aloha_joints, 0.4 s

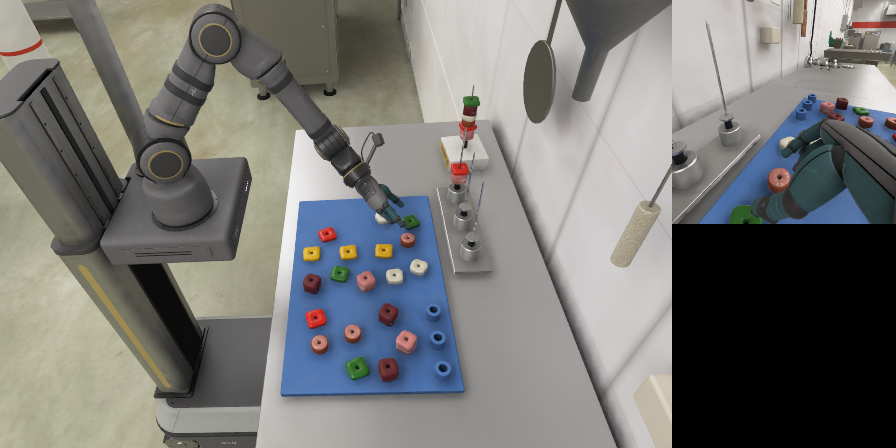R joints -25 32 -16 119 83 -35 22, 547 -37 76, 69 4 -73, 7 -100 0, 36, tips 13 6 105, 12 72 105, 5 37 62. Torso joints 578. Base. Camera 463 -767 794, -6 70 -71, 100 1 -7
[-0.433, 0.558, -0.283, 2.079, 1.449, -0.618, 0.383, 0.44, 0.013, 0.006, 0.105, 0.012, 0.072, 0.105, 0.005, 0.037, 0.062, 0.578, 0.000, 0.000, 0.000]

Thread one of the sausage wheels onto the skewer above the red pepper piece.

[-0.370, 0.514, -0.328, 2.247, 1.060, -0.578, 0.677, 0.45, 0.013, 0.007, 0.105, 0.012, 0.072, 0.105, 0.005, 0.037, 0.062, 0.578, 0.000, 0.000, 0.000]
